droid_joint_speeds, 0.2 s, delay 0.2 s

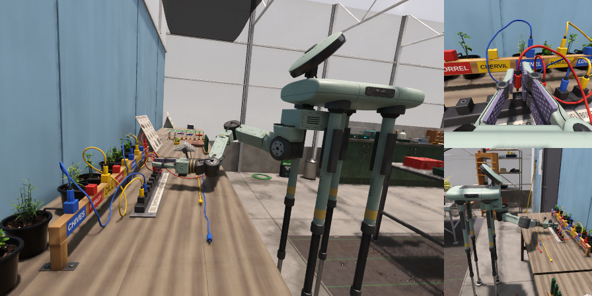R joints 63 98 -113 134 -12 -82 -68, 795 -42 921, 98 -17 -3, -17 -99 0, 12. Torso joints 614. Base. Camera 654 966 1174, -14 -98 -16, -99 13 8

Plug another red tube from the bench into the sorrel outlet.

[0.00, 0.00, 0.00, 0.00, 0.00, 0.00, 0.00, 1.00, 0.000, 0.000, 0.000, 0.00]
